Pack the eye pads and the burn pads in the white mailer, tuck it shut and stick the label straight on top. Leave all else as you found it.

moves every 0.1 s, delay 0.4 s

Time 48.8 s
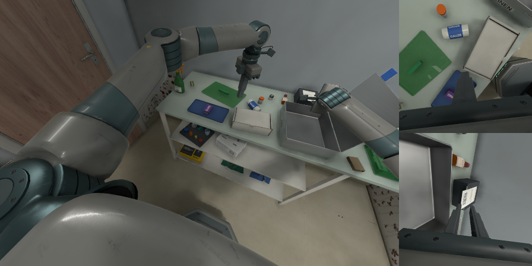C551 R658613400548552571520415549023e641579268 L552605394500600500530500405000e472539361

hold
hold
hold
hold
L498499499
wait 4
R501502505498500501500
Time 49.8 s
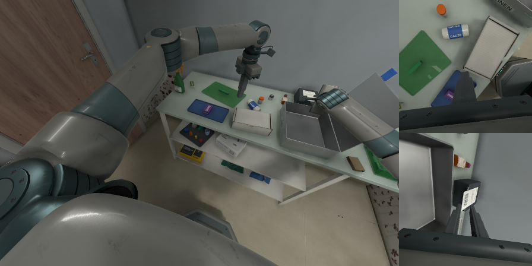C551 R658613400548552571520415549023e640580268 L551605394500600500530500405000e472539361

R503506510496500501500
R505511515496500502500
R506514516496500501500
R505513515
R505510513
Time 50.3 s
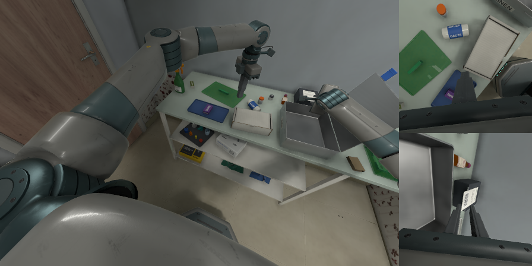C551 R658614401547554570521416550023e639579270 L551605394500600500530500405000e472539361

R503506511500500500500
R503503508
R501500506
hold
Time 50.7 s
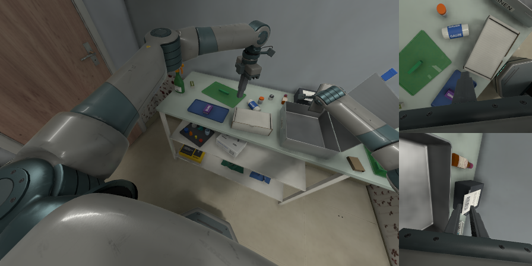C551 R660619406546557568522418553023e635579275 L551605394500600500530500405000e472539361

hold
hold
hold
R500499499500500500477
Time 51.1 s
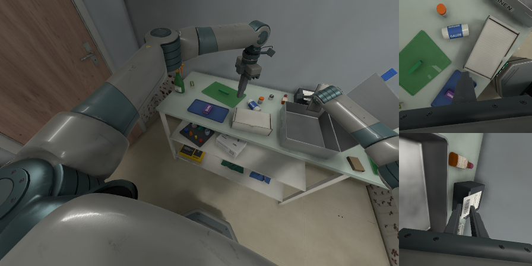C551 R661620409546557568522418553023e633579277 L551605394500600500530500405000e472539361

hold
R500497500
hold
hold
hold
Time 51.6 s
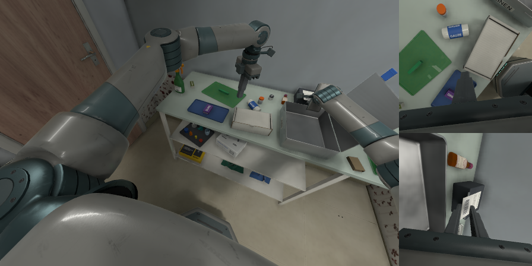C551 R661618409546556569522417552003e634579277 L551604394500600500530500405000e472539362

hold
R500503499499500500500
R500499499500500499500
R500490499503500498500
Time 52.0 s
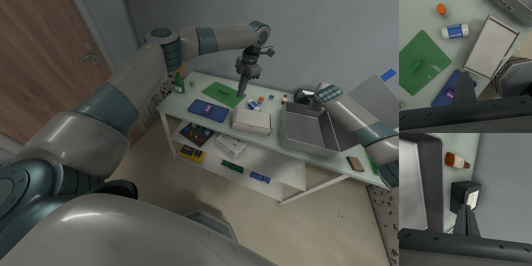C551 R662618409547555569522417551001e634579277 L552605394500600500530500405000e473539362

R499481498505500498500
R498468496508500497500
R497457493511500496500
R491455490512500495500
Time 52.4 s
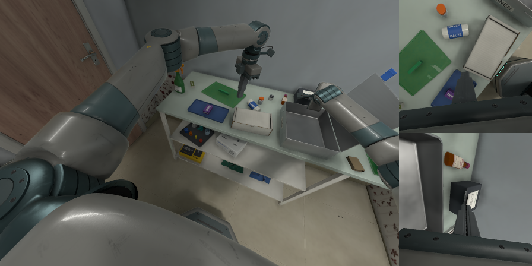C551 R662617409547553570521416550000e634579276 L552605394500600500530500405000e472539361

R485458488511500495500
R469469484508499496500
R455479480506499498500e506506489
R442491475504498499500
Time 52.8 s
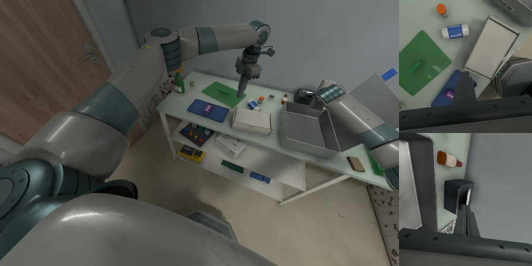C551 R661606408549544575517411542000e638579272 L551604394500600500530500405000e472539361

R435497473502498499500
R431501472501498499500
R429502472501498499500
R429503471500498500500
